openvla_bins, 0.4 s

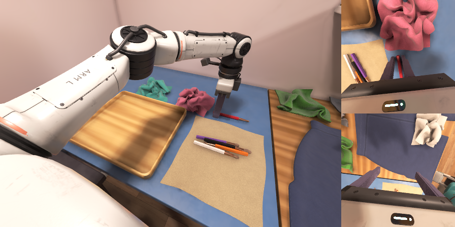R 427 55 294, 0 74 67, -42 61 -67, 128. L 191 -5 582, 0 74 67, 40 -61 68, 25. Base. Head 32 42. Camera 398, 0 -74 -67

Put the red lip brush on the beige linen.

128 128 128 128 128 128 255 128 128 128 128 128 128 39 128 128 128 128 128
